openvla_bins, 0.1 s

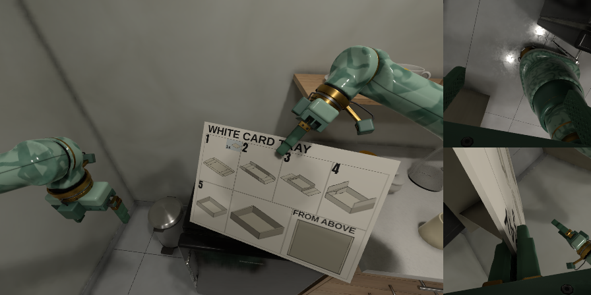R 142 4 400, -59 74 31, -31 15 -94, 3. L -308 180 443, 0 76 65, 100 2 -1, 110. Base. Head 6 40. Camera 709, 0 -76 -65

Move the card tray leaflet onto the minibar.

128 134 133 128 128 128 1 128 134 133 128 128 128 255 128 128 128 128 128
